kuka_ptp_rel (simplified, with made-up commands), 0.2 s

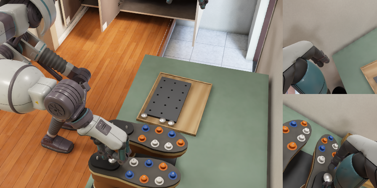R joints 44 102 -6 85 100 -55 2, 678 -758 203, 1 0 -100, 99 -14 1, 16, tips 21 32 153, 23 83 155, 9 54 92. L joints 142 27 -76 101 72 -97 70, 760 -25 346, 0 0 -100, -100 0 0, 119, tips 22 14 152, 30 -130 154, 6 -130 154. Torso joints 271. Base. Camera 921 -1332 1052, -19 70 -69, 97 26 0

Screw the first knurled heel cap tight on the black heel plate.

R: PTP_REL {A1 -5.63, A2 -2.19, A3 7.82, A4 -3.63, A5 6.05, A6 -3.60, A7 -15.21}
R: GRIP(16.7)
L: PTP_REL {A1 0.03, A2 0.04, A3 0.03, A4 0.09, A5 0.02, A6 -0.03, A7 0.05}
